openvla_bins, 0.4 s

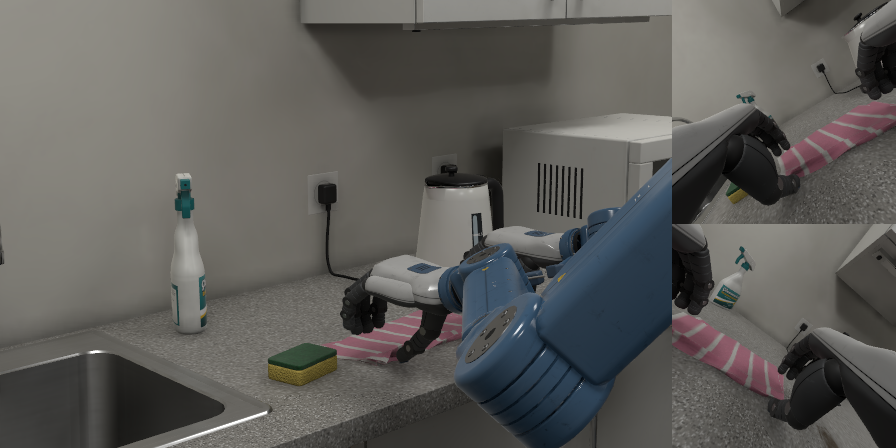R 248 135 1771, -34 76 55, -59 -63 50, 49, tips 21 30 176, 30 101 178, 6 101 178, -18 102 173, -39 104 155. L 83 171 1618, -29 73 62, 60 64 -48, 49, tips 21 -31 177, 30 -101 178, 6 -101 178, -18 -101 173, -40 -103 155. Camera 537, -2 -98 -20

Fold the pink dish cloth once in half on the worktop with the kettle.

115 103 132 98 132 100 90 128 128 128 128 128 128 128 128 128 128 128 128 128 128 128 112 102 129 109 133 117 92 128 128 128 128 128 128 128 128 128 128 128 128 128 128 128
